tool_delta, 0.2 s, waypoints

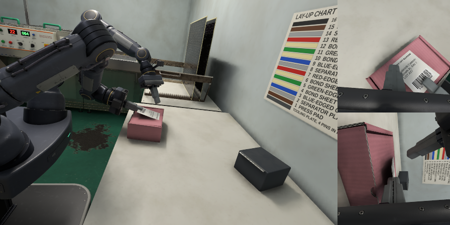R -89 299 734, 97 26 -2, 26 -97 0, 0. L -16 265 780, 42 78 -46, -72 -3 -69, 0. Base. Camera 392, 5 37 93, 99 -14 0

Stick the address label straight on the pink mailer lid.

R500495501500500500501 L506513513500500500500 B500500500
